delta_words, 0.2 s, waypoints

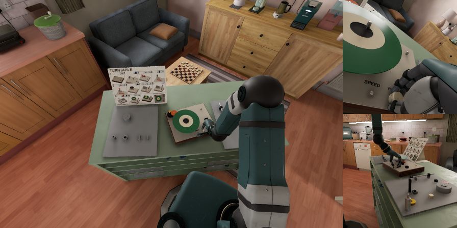R 217 840 404, -5 100 2, 12 -1 99, 13, tips 15 32 124, 24 59 125, 8 62 124. Base. Head 32 58. Camera 904, 0 85 53, 100 0 0

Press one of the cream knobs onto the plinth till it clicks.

R left 1 down 18 near 1 tipnear 1 close 13t506540480i496481492m498481491 B500500500 E501500
